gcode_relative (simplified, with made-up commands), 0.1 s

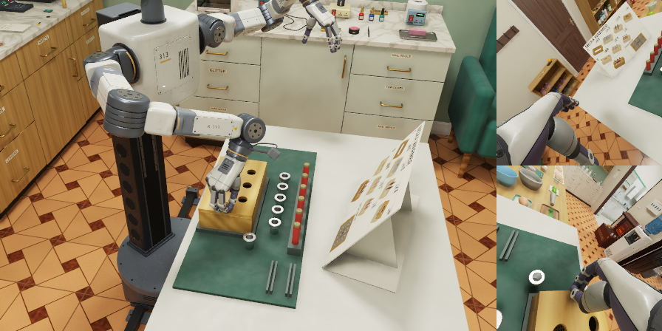R 541 -231 965, 1 -1 -100, -4 -100 1, 0, tips 25 46 119, 23 56 124, 6 61 124, -10 43 56, -22 42 51. L 404 423 1193, 0 0 -100, -100 0 0, 96, tips 15 12 123, 21 -106 124, 4 -106 125, -13 -107 122, -28 -104 102. Base. Camera 1189 -980 1810, -50 64 -58, 78 62 2

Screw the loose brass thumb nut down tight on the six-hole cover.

T1 G91 G1 X0.0 Y0.0 Z0.0 A0.0 B0.0 C0.0 S5.2
T1 M100 (thumb) -1.6 -8.0 1.6
T1 M100 (index) 0.7 6.2 1.1
T1 M100 (middle) 0.1 6.0 1.2
T1 M100 (ring) 0.1 -1.2 4.4
T1 M100 (little) -0.4 -1.0 2.0
